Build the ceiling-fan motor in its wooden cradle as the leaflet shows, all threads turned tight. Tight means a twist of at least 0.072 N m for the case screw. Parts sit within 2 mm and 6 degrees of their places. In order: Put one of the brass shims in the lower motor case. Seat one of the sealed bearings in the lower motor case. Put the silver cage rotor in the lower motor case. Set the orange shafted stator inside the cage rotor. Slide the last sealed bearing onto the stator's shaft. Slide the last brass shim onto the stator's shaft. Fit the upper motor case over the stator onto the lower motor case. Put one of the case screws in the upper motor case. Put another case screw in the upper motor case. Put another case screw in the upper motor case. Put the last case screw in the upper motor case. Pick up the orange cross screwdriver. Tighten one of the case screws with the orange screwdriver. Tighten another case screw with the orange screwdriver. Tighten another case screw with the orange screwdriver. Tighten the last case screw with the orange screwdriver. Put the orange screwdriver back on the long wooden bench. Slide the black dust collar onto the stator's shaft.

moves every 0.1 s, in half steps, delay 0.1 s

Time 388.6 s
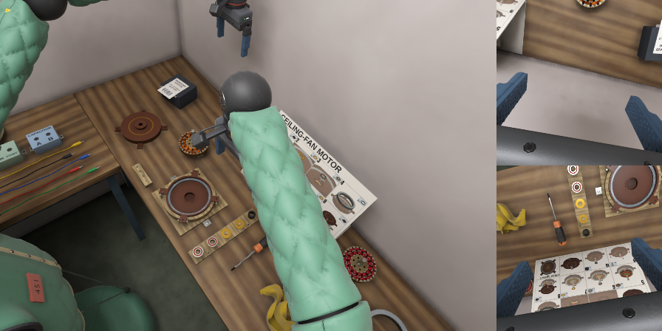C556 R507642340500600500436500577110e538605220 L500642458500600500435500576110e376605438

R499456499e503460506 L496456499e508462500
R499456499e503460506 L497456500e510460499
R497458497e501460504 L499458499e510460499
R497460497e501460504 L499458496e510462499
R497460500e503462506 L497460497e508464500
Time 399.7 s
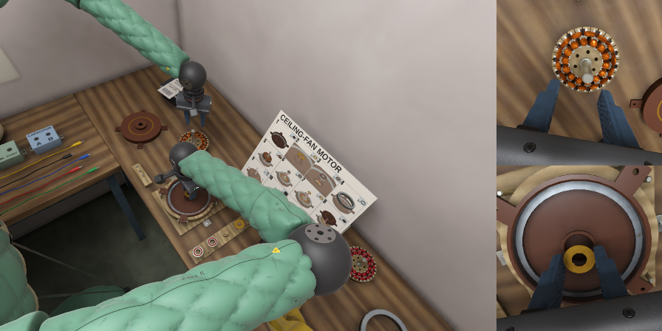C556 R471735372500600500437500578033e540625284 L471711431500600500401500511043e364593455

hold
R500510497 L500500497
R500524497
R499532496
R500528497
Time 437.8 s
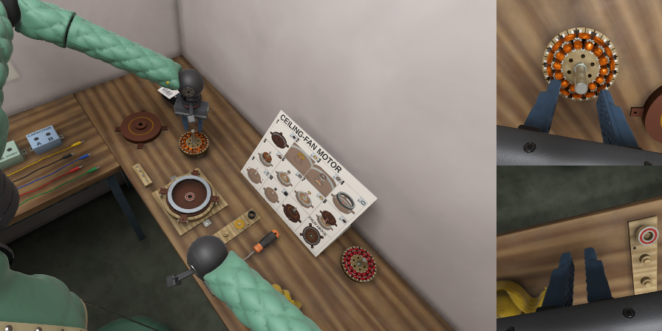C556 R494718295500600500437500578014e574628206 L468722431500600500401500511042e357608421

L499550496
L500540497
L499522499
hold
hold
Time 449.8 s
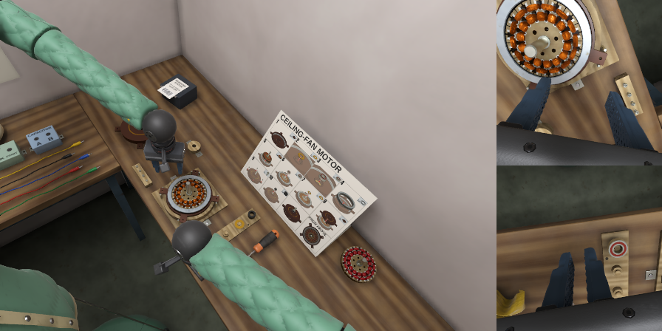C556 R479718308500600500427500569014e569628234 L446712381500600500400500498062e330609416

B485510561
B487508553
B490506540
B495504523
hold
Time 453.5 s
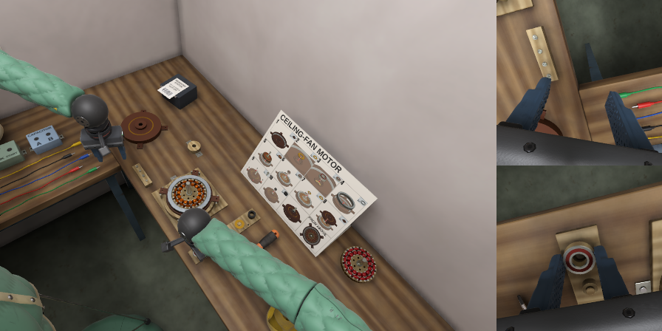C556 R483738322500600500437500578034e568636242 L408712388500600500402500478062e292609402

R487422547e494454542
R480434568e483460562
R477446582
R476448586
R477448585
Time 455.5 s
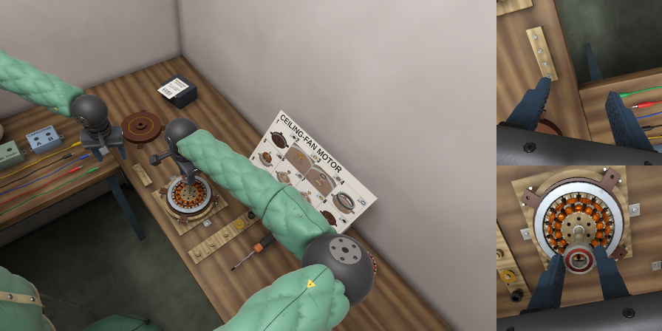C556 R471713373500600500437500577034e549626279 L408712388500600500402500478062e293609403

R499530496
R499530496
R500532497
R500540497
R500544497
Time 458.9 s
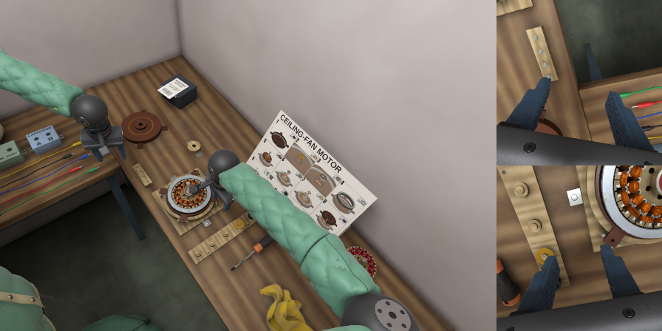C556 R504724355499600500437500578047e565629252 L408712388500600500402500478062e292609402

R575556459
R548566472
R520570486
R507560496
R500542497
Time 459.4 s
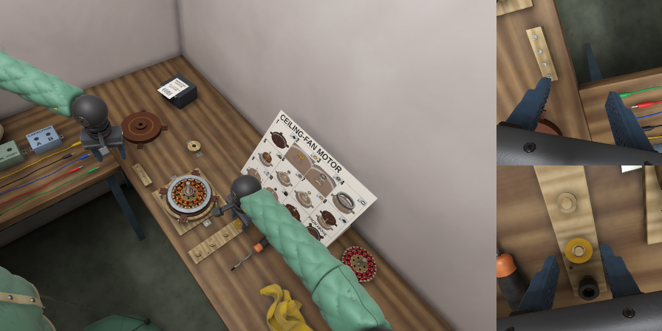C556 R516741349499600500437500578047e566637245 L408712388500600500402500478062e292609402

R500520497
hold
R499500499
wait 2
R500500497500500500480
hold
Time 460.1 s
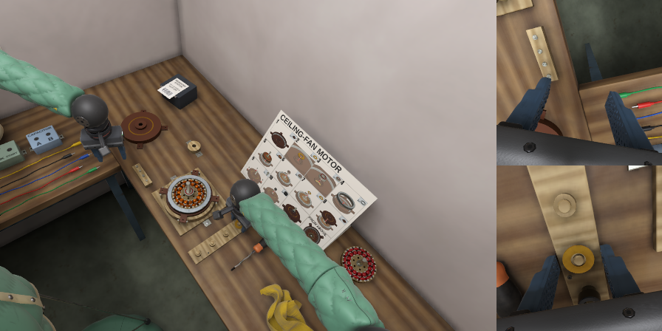C556 R516744349500600500437500578047e566638245 L408712388500600500402500478062e292609402

hold
hold
R500498497 L499500499
R500482497 L499500516
R499462499501500499493 L501502538500502500500
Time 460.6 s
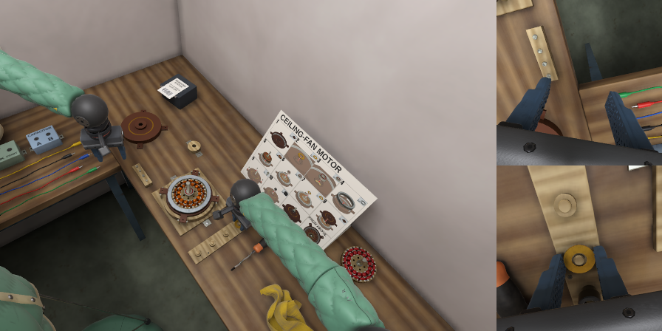C556 R516743349500600500437500578033e566637245 L408712389500600500402500478062e292609402

R489438503501500499504e507462507 L503504568500504500500
R476422510 L503506591500504500500
R453422521 L504506603500504500500
R433436532 L504506606501504501500
R422450538 L505506605503504500500
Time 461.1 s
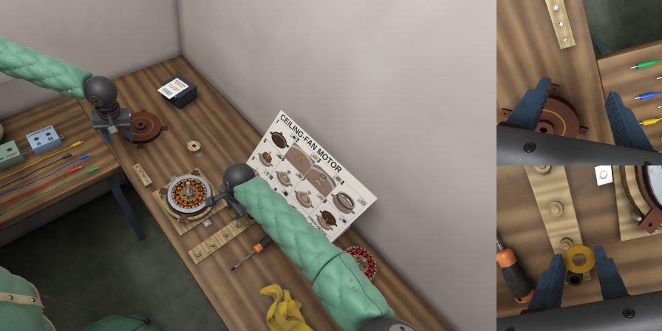C556 R506724354500600500437500578033e566628251 L409713414500600499402500482062e294608403

R419452538 L505504605501504499500
R418452537 L504504603501506499500
R421452537 L505504602501506501500
R419450538 L504514600501504501500
R421452539 L504524595503504500500
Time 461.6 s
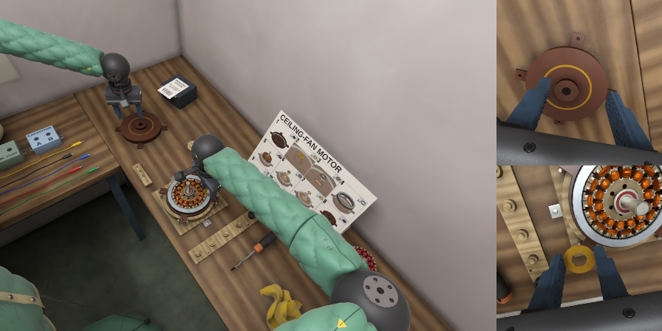C556 R484711365500600500437500578033e557624268 L410716443500600499401500486062e301609408

R428468532 L503552562e547506527
R435486528 L501582530e554510528
R459512518 L501584507
R483534506 L499564499
R496528499 L499536496
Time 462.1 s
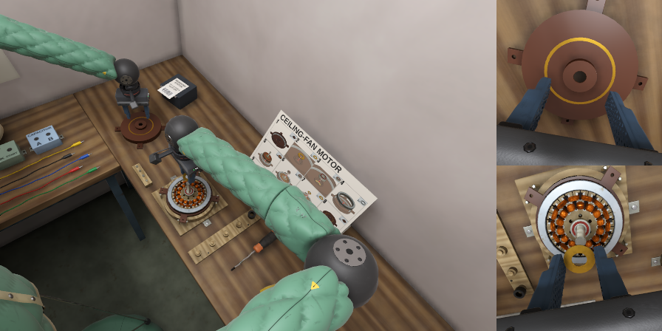C556 R471710372500600500437500578033e549625278 L411734452500600500401500488062e311612413

R497512497
L500500497500500500500
hold
hold
R500512497 L500510497
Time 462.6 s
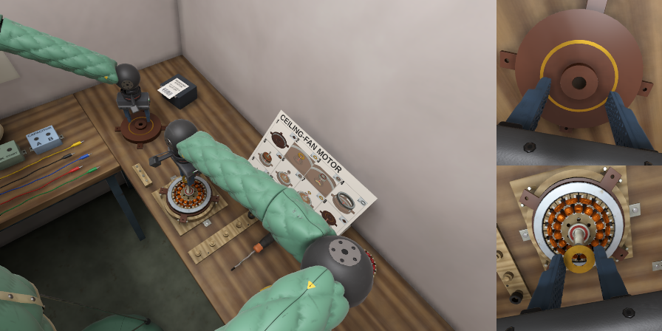C556 R470712372500600500437500578033e549626279 L411735452500600500401500488062e312612413

R499528496 L499524496500498500500
R499534496 L499534496
R499530496500500500500 L500534497
R500530497 L500522497
R500536497
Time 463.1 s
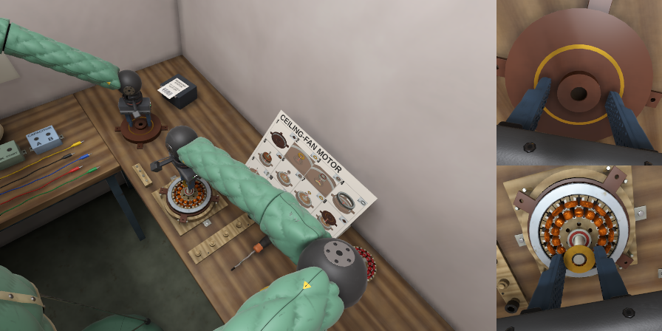C556 R470720372500600500437500578033e548630279 L411743452500600500401500487062e315615415

R499542496
R499546496
R500542497
R500534497
R500518497
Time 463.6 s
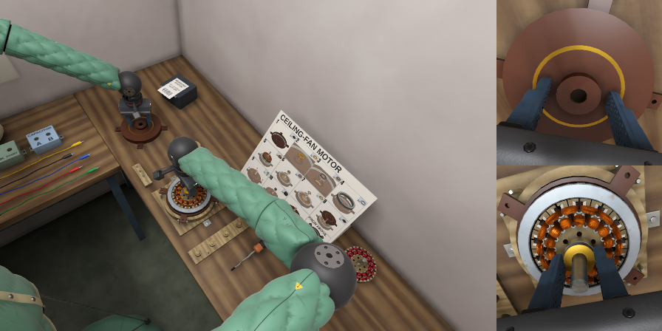C556 R470731372500600500437500578033e546637279 L411743452500600500401500487062e315615415

hold
hold
hold
R500500497500500500510
hold
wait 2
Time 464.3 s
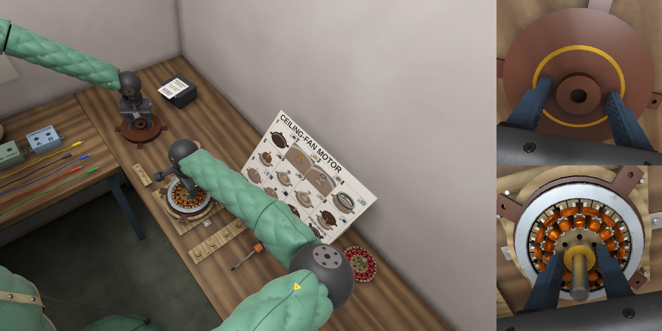C556 R470731372500600500437500578043e546637279 L411743452500600500401500487062e315615415

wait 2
L500498497500500500460
L500498497500500500460
L500500497500500500460
L499500499500500500490
R499492499 L499492499500500500490
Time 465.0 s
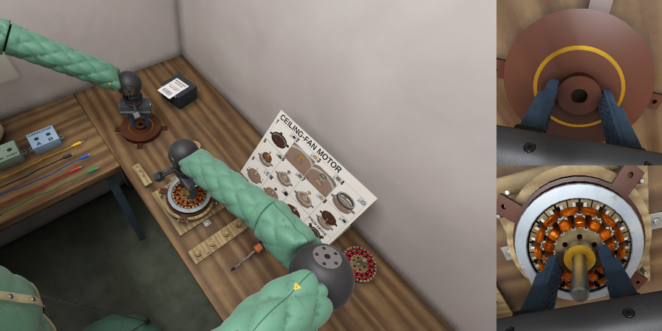C556 R470731372500600500437500578043e546637279 L411743452500600500401500487045e315615415

R499470499 L500470497500500500490
R500444497 L500440497
R501416496 L500408497
R503404494500504500500 L499392496
R507412490500512500500 L503388494
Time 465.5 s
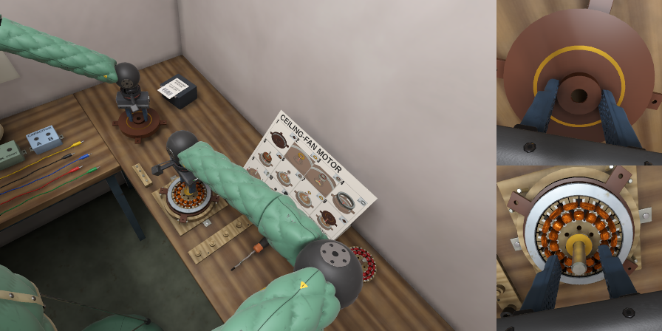C556 R471717372500600500437500578043e549628278 L411728452500600500401500487045e307611411

R520432483500530500500 L511398483
R541468470500560500500 L531422458500504500500
R561494459500586500503e537504446 L551448432500506500500
R568508452500598500500e537514441 L562470418500506500500
R572512448500606500500e540522429 L567480411500508500500e541496524
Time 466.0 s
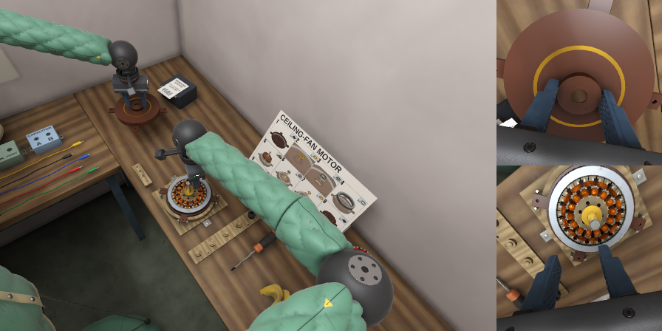C556 R481706365500600500484500599043e558624266 L419708442500600500401500489045e306608411

R572514448500606500500e535524431 L562484412500508500500
R572512448500606500500 L564482414501508499500
R572514448500608500500 L564484411500508500500
R572514448500608500503 L565484410500508500500
R574514449500608500500 L565482410500508500500
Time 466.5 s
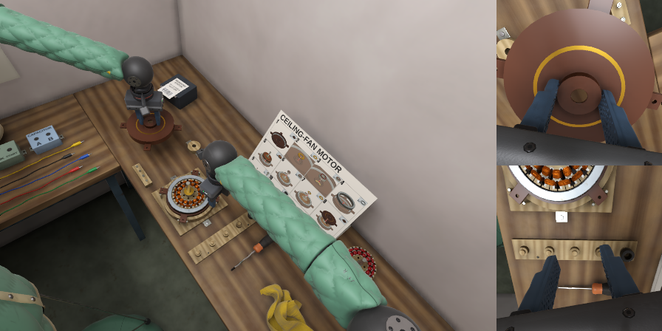C556 R501709352500600500575500566049e567631245 L436704418500600500400500497045e319608417

R572514448500608500500 L564484411500508500500e572500527
R572514448500608500500 L565484410499506499500e582500526
R571512449500606500500 L564482414499506499500e583498524
R575514448499608499500e514520426 L564484411500508500500
R569520451499602499503 L564484411500508500500
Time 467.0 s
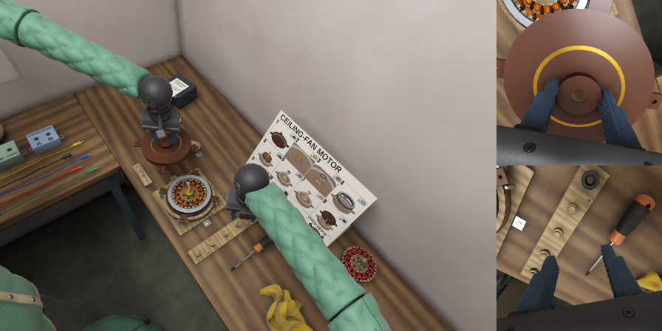C556 R520713338499600500596501471049e573638223 L454700395500600500400500503045e340608423

R559524458501588499500 L565480410500508500500
R541548468501562499500 L560496418500506500500
R523572483500534500500 L550522431500506500500
R507588493500514500500 L534544449
R500574497 L516552476
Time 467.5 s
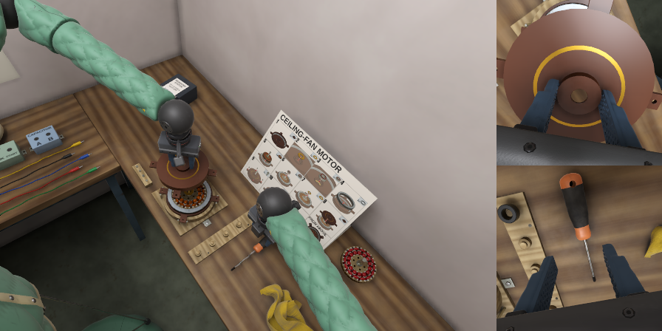C556 R532726330499600500563501422052e571648213 L469701374499600500400499510045e363612426

R499548499e491518508 L501544493
R497522497 L499522499
L497504497500502500500
R500500497500500500500
hold
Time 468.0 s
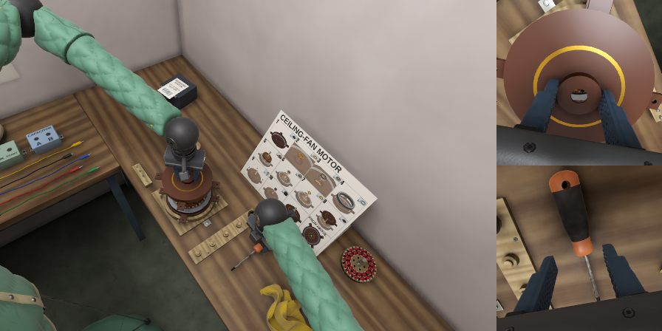C556 R532735330500600500562500422052e570650214 L471709372500600500401500511045e365615426

hold
hold
L500496500
hold
hold
hold
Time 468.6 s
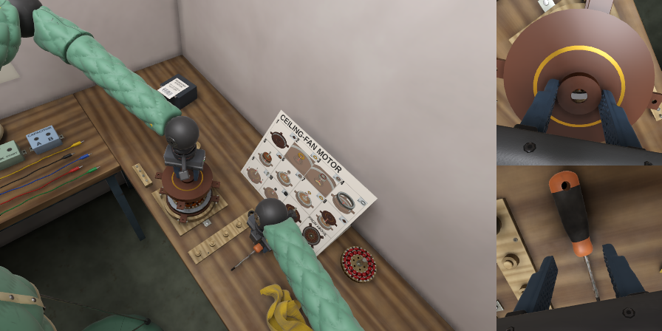C556 R532735330500600500562500422052e570650214 L471709372500600500401500511045e364615426

L499516496
L499536493501498499500
L500544494e516520499
L500540497e516516499
L499534499e513514499
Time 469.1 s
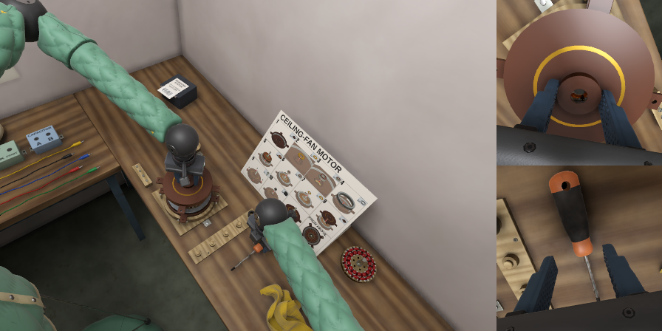C556 R532735330500600500562500422052e570650214 L471718372500600501400500510045e366618426

L497532497e510514499
L497540497e514520497
L500546497e517522497
L500540497e513518499
L500526497
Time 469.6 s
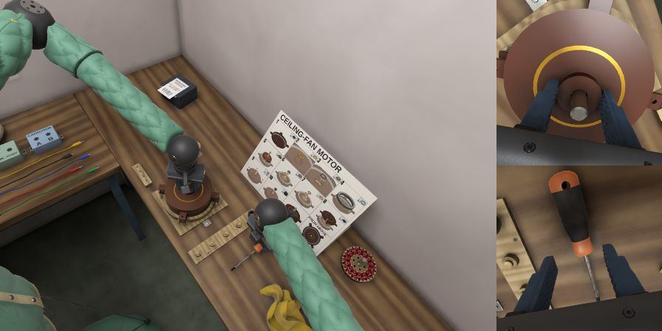C556 R533735330500600500562500422052e570650214 L471729372500600501400500510045e369623425

L499520499
L499516499
L500510497
hold
hold
L500498497
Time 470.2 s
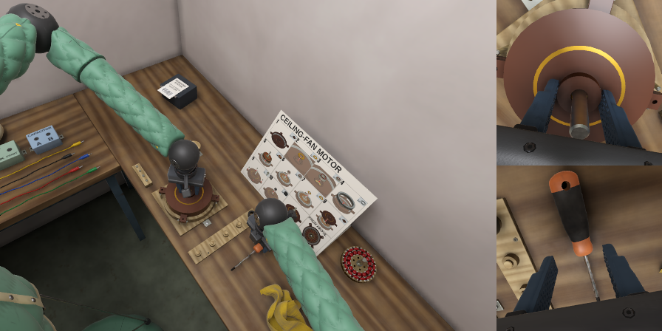C556 R532735330500600500562500422052e570650214 L471732372500600501400500510045e370625425

hold
hold
hold
L499500499500500500510
hold
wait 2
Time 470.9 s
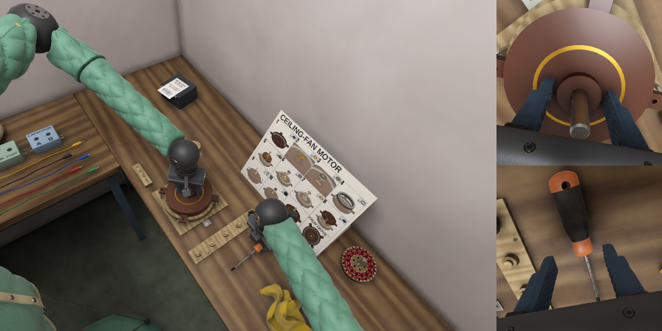C556 R533735330500600500562500422052e570650214 L471732372500600501400500510055e370625425

hold
L499486496
L499466496
L500438497
L499412499500500500497
L487416501e473460504
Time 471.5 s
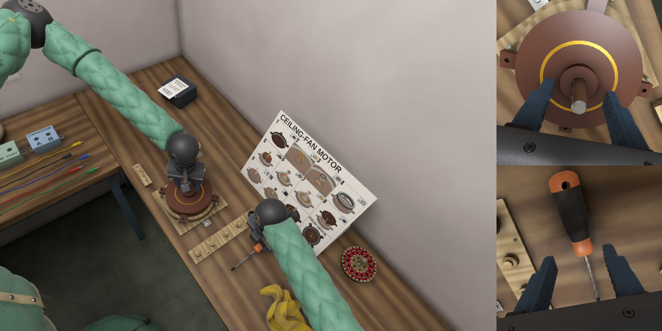C556 R532735330500600500562500422052e570650214 L471719372500600500400500510054e366620426

L472438508500500500489e462466501
L448478515e443482497
L422516524500500500491
L408538530
L405542530499500501491
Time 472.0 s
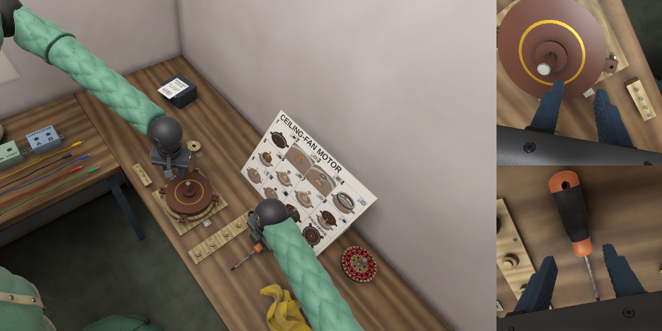C556 R532735330500600500562500422052e570650214 L454716378501600500400501510034e347616424

L409542528
L408544530500500500494
L418548525
L431556521
R500502497 L456562513e486508494
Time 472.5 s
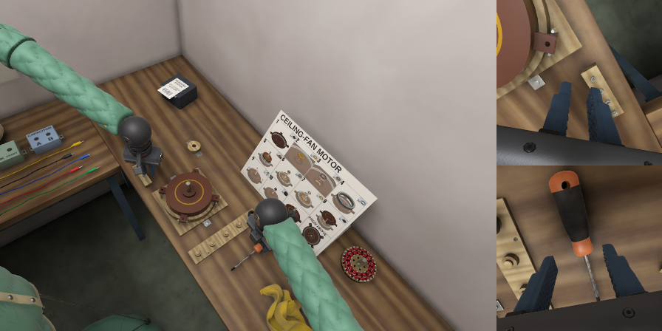C556 R532735330500600500562500422052e570650214 L432729385501600500400501510019e325617418

L482562504
L500554500
L501548496
L500530497
L500510497
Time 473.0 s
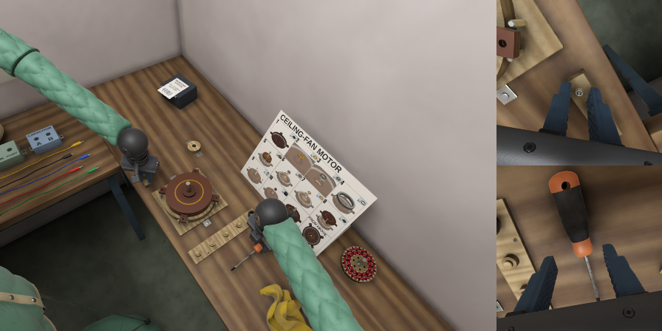C556 R532735330500600500562500422052e570650214 L430742386500600500400500510019e328621419

L500500497
hold
hold
hold
L500500497500500500481
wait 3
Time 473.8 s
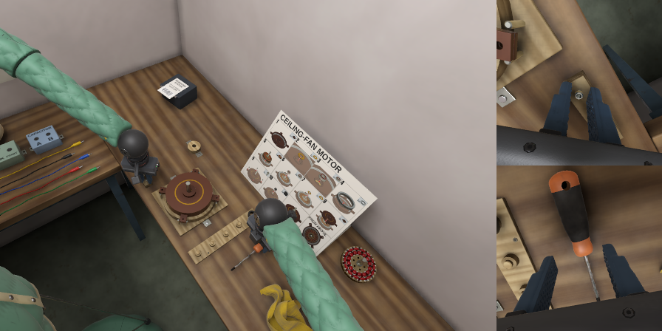C556 R532735330500600500562500422052e570650214 L430743386500600500400500510008e328621419

hold
hold
L499492499
L499472499
L504448493
L521432476
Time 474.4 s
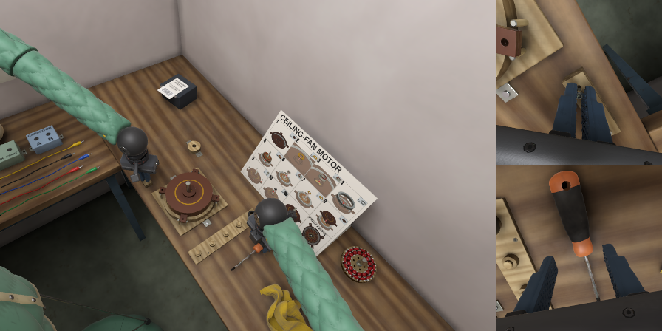C556 R532735330500600500562500422052e570650214 L430737386501600500400501510008e326619419

L541432456e538486513
L562454438501502501500
L572478425
L577486421
L578486420e617520519
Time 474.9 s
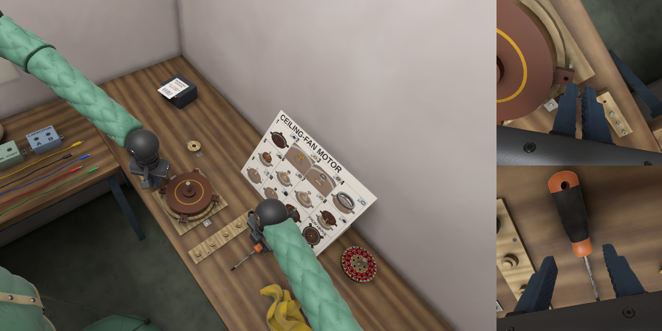C556 R533735330500600500562500422052e570650214 L447726370500600500401500511008e345620423

L578486417e624516514
L577488418e623520507
L572500425e616526500
L561516436e602528495
L537534460
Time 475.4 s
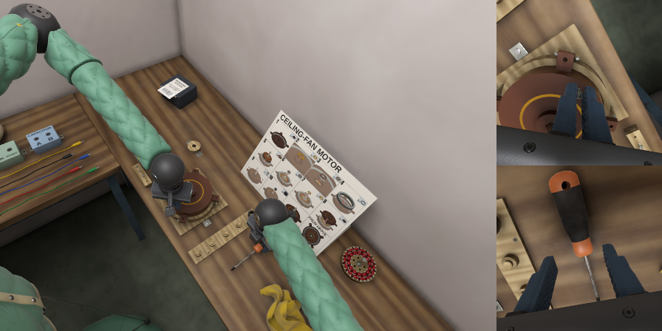C556 R532735330500600500562500422052e570650214 L466725350500600500401500511008e376626425

L513542484
L500528494
L499508499
hold
hold
L500510497
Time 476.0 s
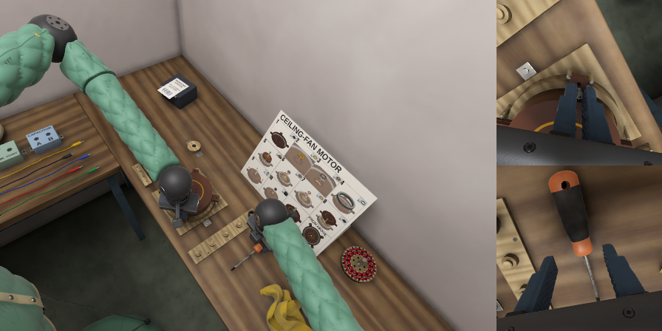C556 R532735330500600500562500422052e570650214 L468731348500600500401500511008e380630424

L500520497
L499520499
L500514500
L500512500
L499512499
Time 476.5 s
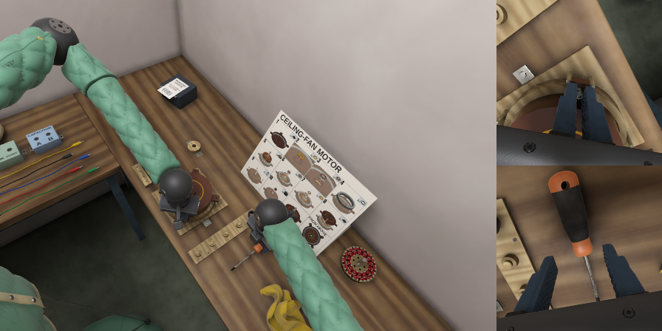C556 R532735330500600500562500422052e570650214 L468735348500600500401500511008e381632423

hold
hold
L500502497500500500500
hold
L500502497500500500510
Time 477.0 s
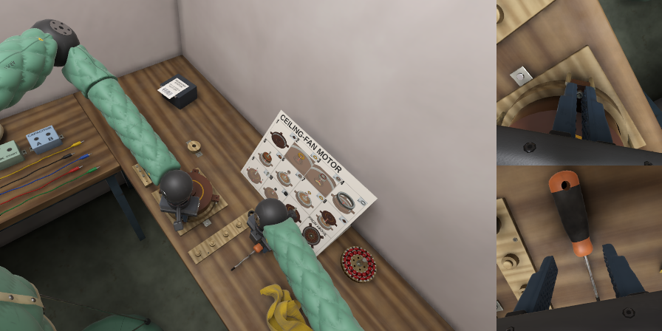C556 R532735330500600500562500422052e570650214 L468736348500600500401500511008e381633423

hold
hold
hold
L499496499
L499480499
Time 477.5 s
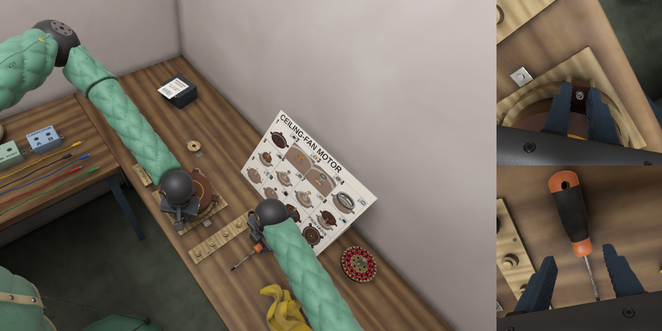C556 R532735330500600500562500422052e570650214 L468736348500600500401500511018e381633423

L497460500
L489442508
L476438521e462456510
L456464544
L438494562
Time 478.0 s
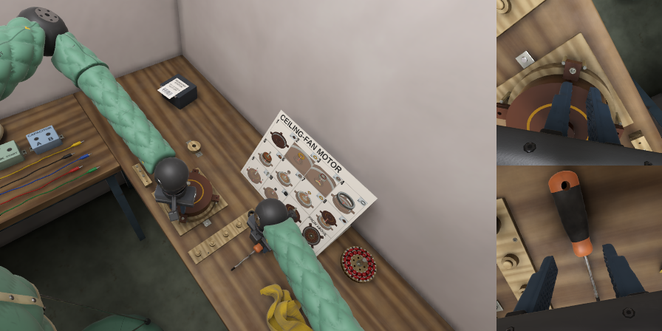C556 R532735330500600500562500422052e570650214 L463723353500600500401500511018e370624425

L426512571
L428514569
L428514572e402476490
L429514571
L431514569
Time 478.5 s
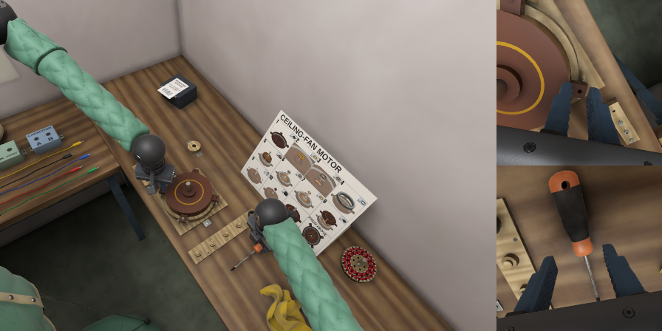C556 R532735330500600500562500422052e570650214 L444727373500600500401500511018e341619423

L429516568
L429518571
L435522565
L455540542
L479554518e508506503
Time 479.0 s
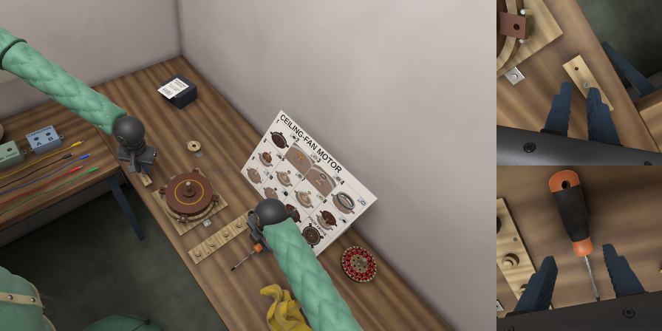C556 R532735330500600500562500422052e570650214 L427733390500600500401500511018e321617417

L494554506e525512509
L500542500
L497526497
hold
hold
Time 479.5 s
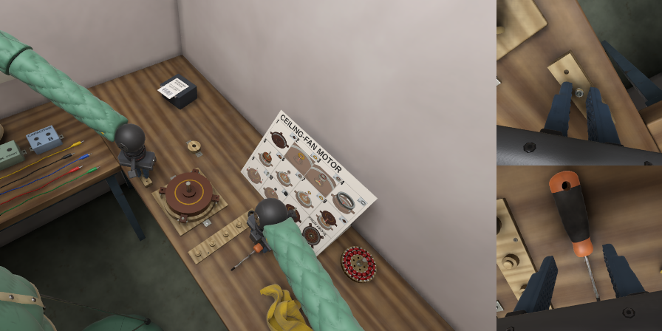C556 R532735330500600500562500422052e570650214 L426743392500600500401500511018e324619418

hold
hold
hold
L501500496
hold
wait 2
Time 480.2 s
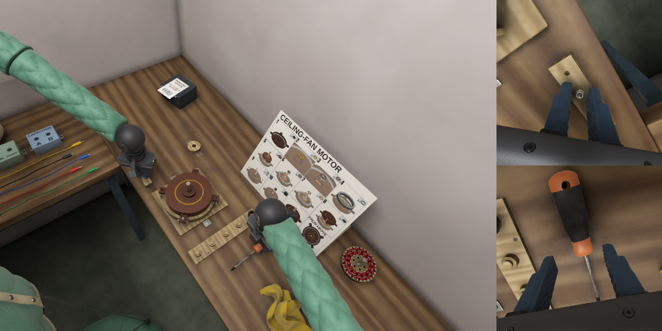C556 R532735330500600500562500422052e570650214 L426743391500600500401500511018e324619418

L500500497500500500482
hold
hold
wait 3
L499488499
L499468499
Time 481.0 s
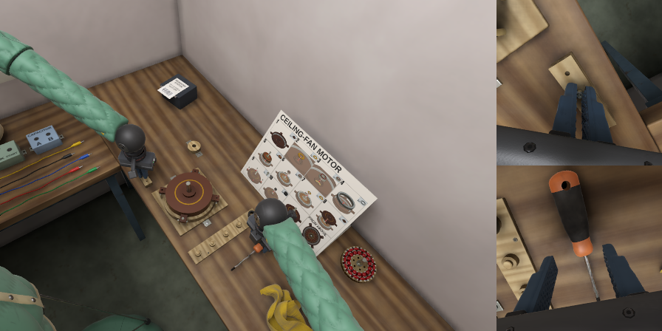C556 R532735330500600500562500422052e570650214 L426742391500600500401500511008e324619418

L510448499
L527430501
R500500497 L552436504
L579460506e572496524
L596480509e595500530
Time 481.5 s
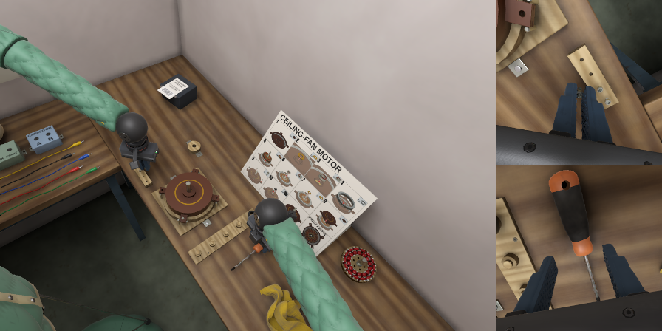C556 R532735330500600500562500422052e570650214 L434728392500600500401500511008e328616420

L602484509e600504527
L602484509e599504523
L602484509
L595492507
L586506507
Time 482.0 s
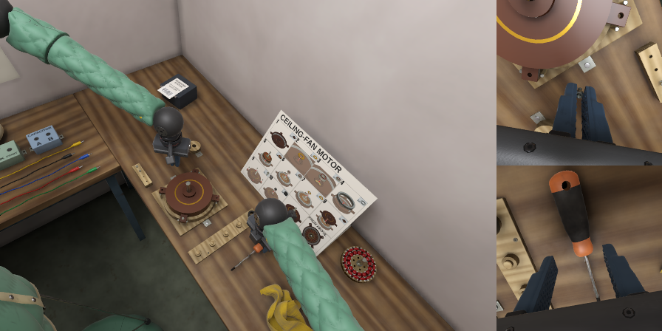C556 R532735330500600500562500422052e570650214 L462724395499600500401499511008e354617425

L566522504501498499500
L533536501
L507534499
hold
L500502497
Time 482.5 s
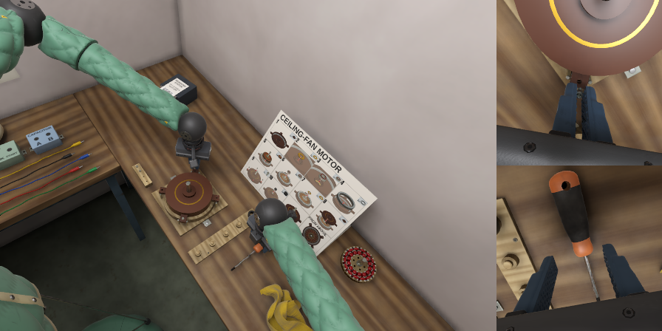C556 R532735330500600500562500422052e570650214 L473730396500600500400500510008e364621426

hold
hold
L499510499508500497500
L499518499517500494500e511504500
L499518496513500496500e514504500
